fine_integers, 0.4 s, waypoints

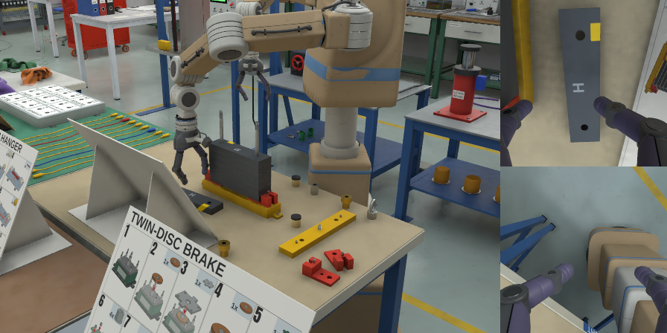R 303 -348 946, 0 0 -100, -100 0 0, 64, tips 0 -19 146, 0 62 147. L 442 226 878, 0 1 -100, 56 83 1, 64, tips 0 19 146, 0 -62 147. Base. Camera 181 1570 1510, 6 -91 -40, -100 -6 -1
30264,-34825,94569,22188,-22210,-48,6426,0,-1876,14636,0,6210,14686,44162,22583,87837,-9186,-30017,-112,6438,0,1875,14599,0,-6223,14673,0,0,0

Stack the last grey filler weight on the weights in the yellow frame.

30275,-34826,94559,22177,-22200,-42,6430,0,-1902,14559,0,6202,14692,44100,22508,87220,-9212,-30070,-124,6448,0,1937,14565,0,-6302,14619,0,-5,-5
